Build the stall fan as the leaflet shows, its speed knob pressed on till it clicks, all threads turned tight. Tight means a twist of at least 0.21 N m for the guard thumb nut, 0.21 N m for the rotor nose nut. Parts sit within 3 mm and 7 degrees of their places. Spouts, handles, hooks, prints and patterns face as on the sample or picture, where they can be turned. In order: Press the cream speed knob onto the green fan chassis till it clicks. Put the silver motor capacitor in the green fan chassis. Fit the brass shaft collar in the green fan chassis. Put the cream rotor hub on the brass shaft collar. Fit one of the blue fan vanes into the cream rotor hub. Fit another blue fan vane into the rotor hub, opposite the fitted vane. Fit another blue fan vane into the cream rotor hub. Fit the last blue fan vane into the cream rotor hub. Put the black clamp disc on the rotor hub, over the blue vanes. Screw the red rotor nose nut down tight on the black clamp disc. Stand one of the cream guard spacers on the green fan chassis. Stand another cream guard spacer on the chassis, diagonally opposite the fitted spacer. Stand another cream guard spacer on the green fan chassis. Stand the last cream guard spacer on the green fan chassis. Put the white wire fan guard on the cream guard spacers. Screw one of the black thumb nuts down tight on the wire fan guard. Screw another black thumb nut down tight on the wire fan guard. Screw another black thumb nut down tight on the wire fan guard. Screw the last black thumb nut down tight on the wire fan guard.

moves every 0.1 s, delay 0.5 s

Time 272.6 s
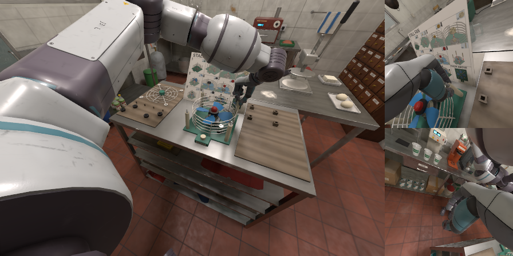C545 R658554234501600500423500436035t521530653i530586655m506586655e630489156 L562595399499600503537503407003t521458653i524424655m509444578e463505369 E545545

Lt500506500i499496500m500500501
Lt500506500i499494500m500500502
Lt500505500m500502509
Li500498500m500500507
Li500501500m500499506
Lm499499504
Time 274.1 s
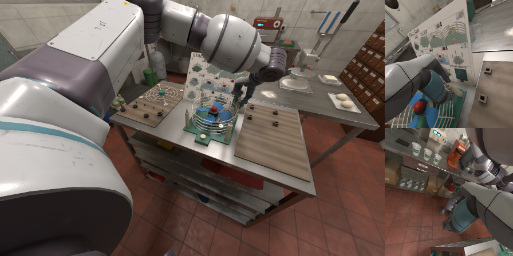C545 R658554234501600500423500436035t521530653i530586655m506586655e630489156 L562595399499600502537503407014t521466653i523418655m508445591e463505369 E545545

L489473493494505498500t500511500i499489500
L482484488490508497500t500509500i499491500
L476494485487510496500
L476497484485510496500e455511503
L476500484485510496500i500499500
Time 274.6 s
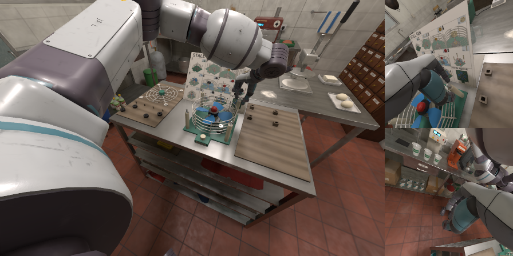C545 R658554234501600500423500436035t521530653i530586655m506586655e630489156 L562590398499600502536502407023t521472653i522412654m508446593e462503369 E545545

L478504485486510497500
L482512487488509498500
L488523491491506499500
L494530496495503500500
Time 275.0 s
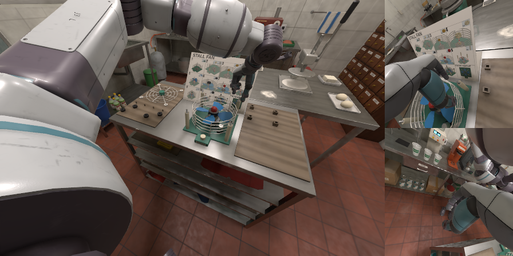C545 R658554234501600500423500436035t521530653i530586655m506586655e630489156 L555583393502599490526490404040t521484653i521400654m508446593e448501369 E545545

L498532499e499513503
L500529500e501512503
L500523500e503511503
L500515500
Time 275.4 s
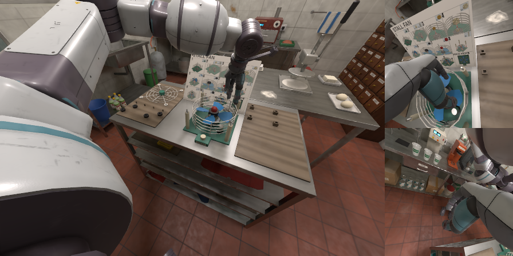C545 R658554234501600500423500436035t521530653i530586655m506586655e631489156 L546584386504596471512470405042t521485653i521400654m508446593e433506369 E545545

L500510499
L500508499
L500504500
L500502500
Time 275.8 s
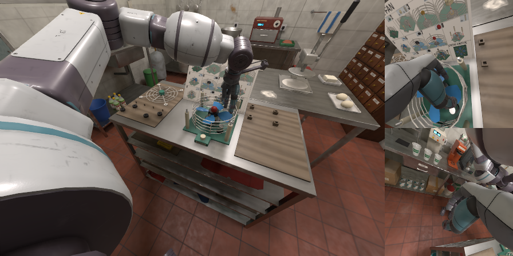C545 R658554234501600500423500436035t521530653i530586655m506586655e630489156 L544596385503594466509466406042t521485653i521400654m508446593e432511370 E545545

L500501500
hold
hold
hold
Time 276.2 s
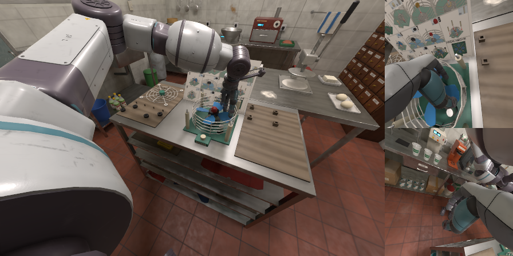C545 R658554234501600500423500436035t521530653i530586655m506586655e630489156 L544602385503594466509466406042t521485653i521400654m508446593e433514371 E545545

hold
hold
hold
L498500501
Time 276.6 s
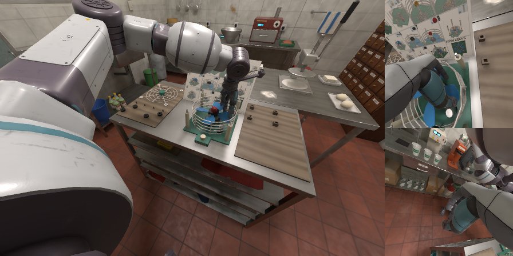C545 R658554234501600500423500436035t521530653i530586655m506586655e630489156 L544603385503594467509466406042t521485653i521400654m508446593e433514371 E545545

L496500502
L496500502
L496500502
L495500502
L495500503
L496500502
L497500502
Li499497500
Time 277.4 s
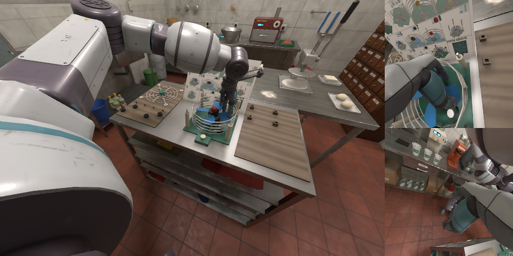C545 R658554234501600500423500436035t521530653i530586655m506586655e630489156 L543603385503594467509466406042t521485653i521400654m508446593e432514371 E545545

hold
Li499496500
Li499495500
hold
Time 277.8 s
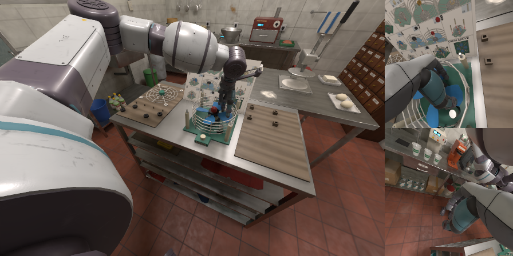C545 R658554234501600500423500436035t521530653i530586655m506586655e630489156 L541602386503594467509466406041t521485653i522401654m508446593e430514371 E545545

L498501501i498494500
L497501502
Li498494500
Li498494500
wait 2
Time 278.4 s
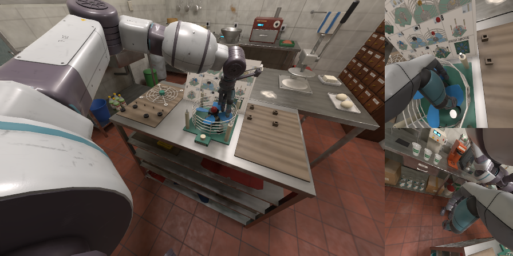C545 R658554234501600500423500436035t521530653i530586655m506586655e630489156 L541602386503594467509466406041t521485653i522402655m508446593e430514371 E545545

L502502499
L505500498
L506495498
L504487498
L502479498i501502500
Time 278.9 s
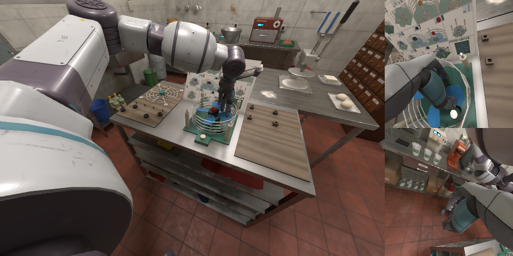C545 R658554234501600500423500436035t521530653i530586655m506586655e630489156 L541602387503594467508466406042t521485653i522400655m508446593e429514371 E545545

L501473499t500498500i501501500e496494498
L500468500t500495500i501504500
L496468502501500500500i500507500
L484469509503500500500t500496500i500510500
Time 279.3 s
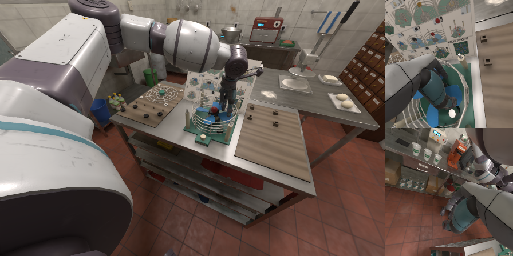C545 R658554234501600500423500436035t521530653i530586655m506586655e630489156 L543601386503594466509466406044t521485653i520395655m508446593e431513371 E545545

L470475515504501501500t500497500i500505500
L458488522504501501500t500501500i500501500
L453502525504500500500t501496499i501505499m500500499e457517492
L451510526504500500500t501500500i500502500m500500501
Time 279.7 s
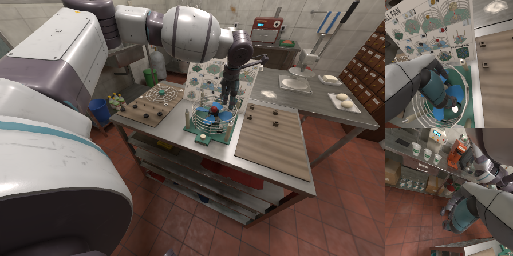C545 R658554234501600500423500436035t521530653i530586655m506586655e630489156 L543589385503594467509467406040t521482653i521398655m508446593e430510370 E545545

L451511526504500501500t500499500i500502500
L452510525504501501500t500493499i501507499m500500498
L452510525504501501500t500499500i500501500m500499500
L452509527504500501500i500498500m500500501
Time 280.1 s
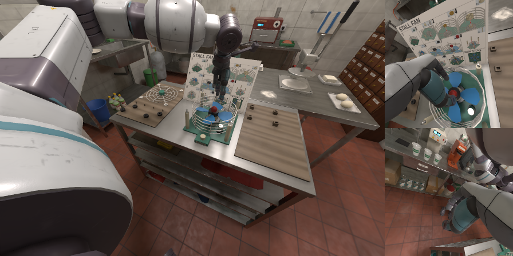C545 R658554234501600500423500436035t521530653i530586655m506586655e630489157 L529581393502596472509472404034t521480653i521405655m508446593e418508367 E545545

L453510528503500501500
L454509530504500500500
L455510532504500500500
L457509533504500500500
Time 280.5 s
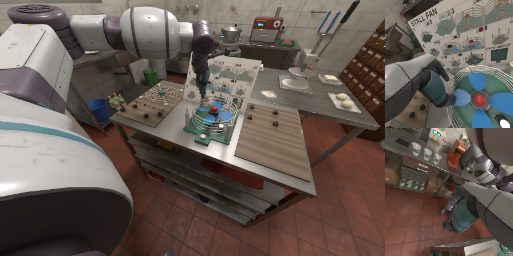C545 R658554234501600500423500436035t521530653i530586655m506586655e630489156 L508585404502598478508478403026t522475652i522411654m509446592e400517362 E545545

L458509535504500501500
L459509536505500501500
L460509537505500501500
L461509538504500500500
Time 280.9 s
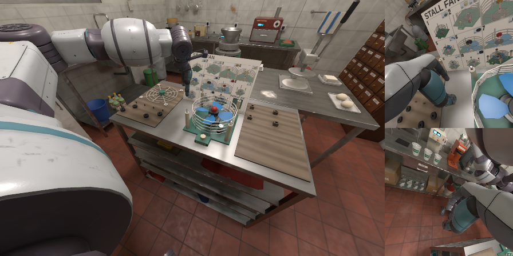C545 R658554234501600500423500436035t521530653i530586655m506586655e630489156 L488589417501599483508483402030t522477653i522407654m509446593e384525355 E545545

L462509539504501500500
L461509539505501500500
L462508538505500500500
L463508537505500500500
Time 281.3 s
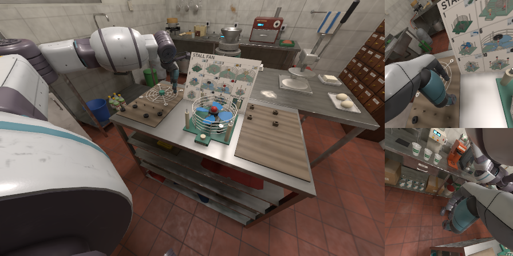C545 R658554234501600500423500436035t521530653i530586655m506586655e630489156 L470593432500599488508488401030t522477653i522407654m509446593e375533350 E545545

L466508534504500501500
L473507527504500501500
L482507519
L490507511502500500500
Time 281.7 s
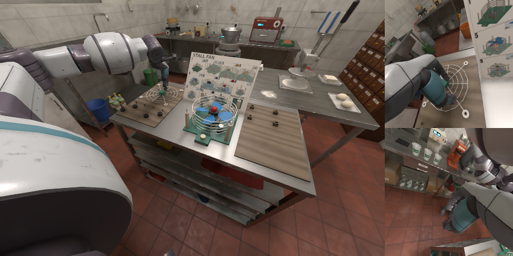C545 R658554234501600500423500436035t521530653i530586655m506586655e630489156 L453597448500600493507493400030t522477653i522407654m509446593e371537346 E545545

L496507505502500500500
L499506501
L500504500
hold
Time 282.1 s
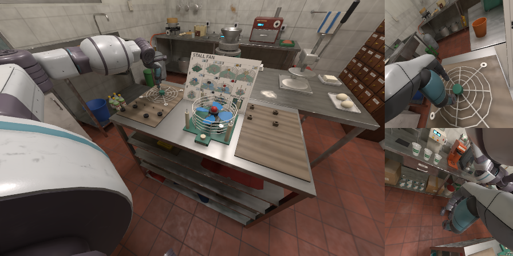C545 R658554234501600500423500436035t521530653i530586655m506586655e630489156 L440600461499600498507498400030t522477653i522407654m509446593e370538346 E545545

L500501500
hold
hold
hold
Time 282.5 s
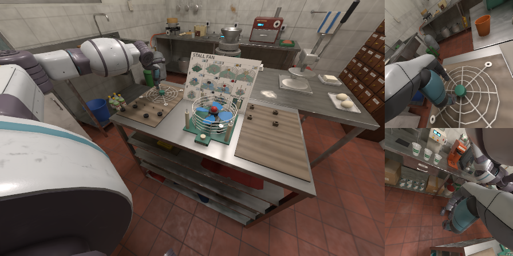C545 R658554234501600500423500436035t521530653i530586655m506586655e630489156 L438603463499600499507500400030t522477653i522407654m509446593e370538346 E545545

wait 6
L504506499
L508513499
L509519499500499500500
L508520499
L505518499
L501513500
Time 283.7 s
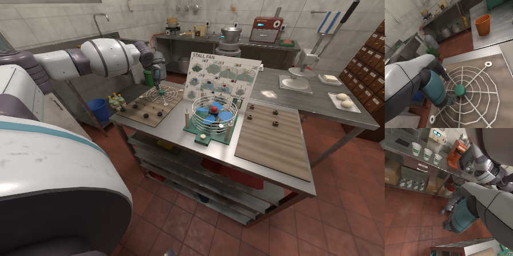C545 R658554234501600500423500436035t521530653i530586655m506586655e630489156 L438603463499600500507500400030t522477653i522407654m509446593e370538346 E545545

L499508500
L500506500t500499500i500501500
L501504500t500496500i500504500
L500503500
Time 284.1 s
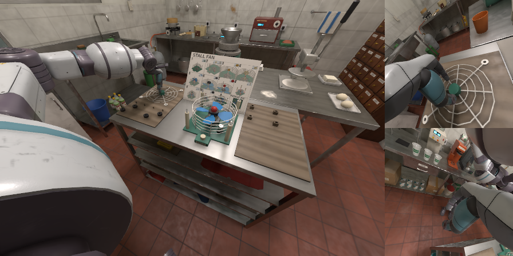C545 R658554234501600500423500436035t521530653i530586655m506586655e630489156 L441610463499600499508500400030t522477653i522407654m509446593e373537347 E545545

Lt500501500i500501500
Lt500494499i501506499m500500498
Lt499500500i500501500m500500499
Lt499497501i500503501
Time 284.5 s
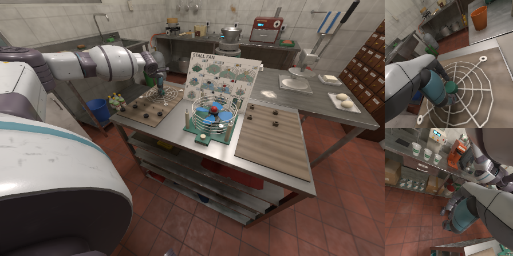C545 R658554234501600500423500436035t521530653i530586655m506586655e630489156 L441615463499600500508500400030t522477653i522407654m509446593e373536348 E545545

Lt500498501i500502501m500500501
Lt500496500i500504500
Lt500495500i500506500
Lt500495499i500506499
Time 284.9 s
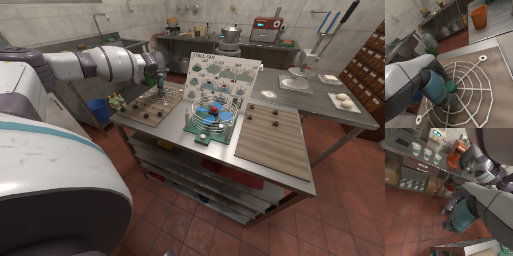C545 R658554234501600500423500436035t521530653i530586655m506586655e630489156 L441616463499600500508500400025t522474653i522411654m509446593e373536348 E545545

Lt501485496i502516496m500500497
Lt502474493i504526492m500501496
Lt503471491i505528490
Lt503470491i505529490m500500496
Lm500500496
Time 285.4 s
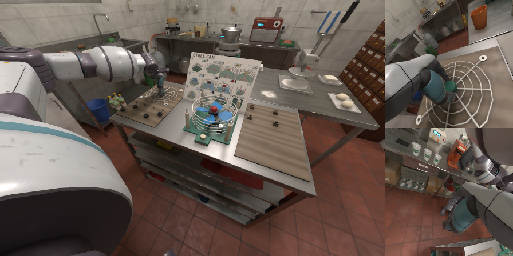C545 R658554234501600500423500436035t521530653i530586655m506586655e630489156 L441616463499600500508500400019t521470654i522414655m509446593e373537348 E545545

Lm500500496
Lm500500496
L500498500
L500489500m500500496
L501478500
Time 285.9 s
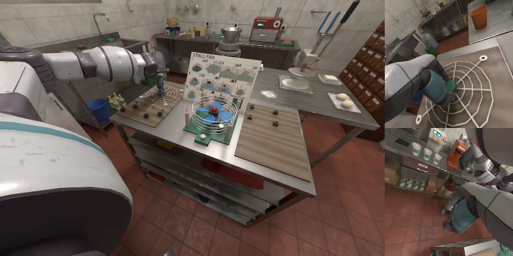C545 R658554234501600500423500436035t521530653i530586655m506586655e630489156 L441616463499600500508500400017t521469653i523416655m509447588e373537348 E545545

L501464500m500499497
L500454499
L501447498
L504445496m500499499
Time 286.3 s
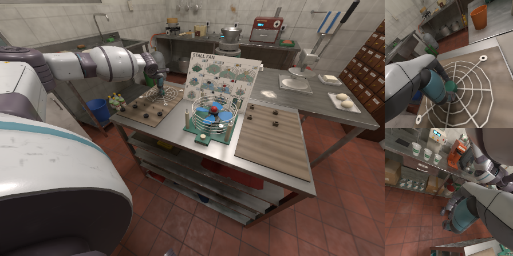C545 R658554234501600500423500436035t521530653i530586655m506586655e630489156 L441616463499600500508500400017t521469653i523416655m509446583e373536348 E545545

L509447489
L515452481500499500500
L523463472
L529474464
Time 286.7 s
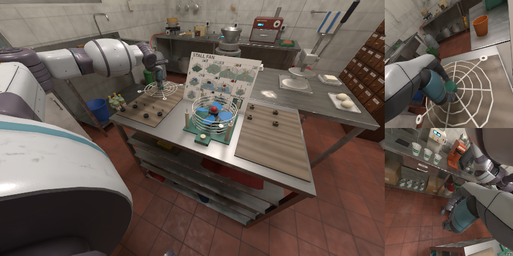C545 R658554234501600500423500436035t521530653i530586655m506586655e630489156 L441602463499600500508500400017t521469653i523416655m509445580e372537347 E545545

L533487459
L534496457
L535501457
L536502457
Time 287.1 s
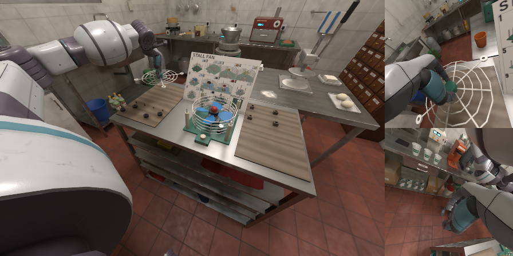C545 R658554234501600500423500436035t521530653i530586655m506586655e630489156 L445580458500600500509500400018t521469653i523416655m509444579e371536346 E545545

L537503457
L538504458500499500500
L540504460e514484512
L541503462e520481514
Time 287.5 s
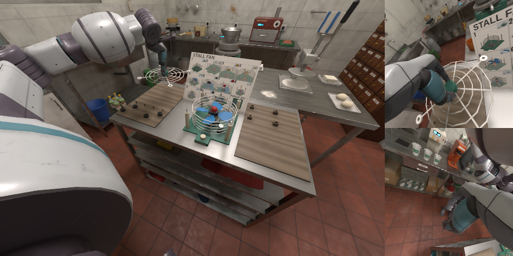C545 R658554234501600500423500436035t521530653i530586655m506586655e630489156 L458573442500600501509501400018t521469653i523416655m509444579e370536345 E545545

L543504463e525477516
L544502465499500500500e528474517
L544503467
L545503469
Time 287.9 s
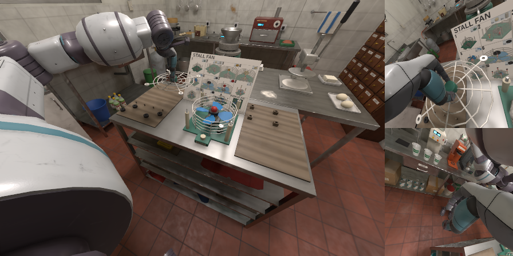C545 R658554234501600500423500436035t521530653i530586655m506586655e630489156 L473574425500600502510502401018t521469653i523416655m509444579e372533347 E545545

L546502470
L546502470
L544502472
L540502475e543480512
